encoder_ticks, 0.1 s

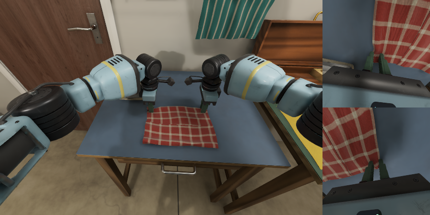R joints 116 18 -93 56 88 -83 -52, 658 -163 794, 0 -1 -100, 100 0 0, 16. L joints 112 7 -83 51 79 -88 -46, 648 71 794, 0 0 -100, -100 -1 0, 16. Torso joints 339. Base. Head 3 46. Camera 216 4 1241, 70 4 -71, 5 -100 0
3371,2254,990,2685,3049,1098,1460,16,3322,2124,1099,2624,2948,1047,1524,16,339,0,0,2048,2082,2568

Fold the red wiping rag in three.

3368,2252,990,2682,3051,1096,1458,13,3318,2129,1099,2632,2948,1047,1528,13,339,0,0,2048,2082,2568
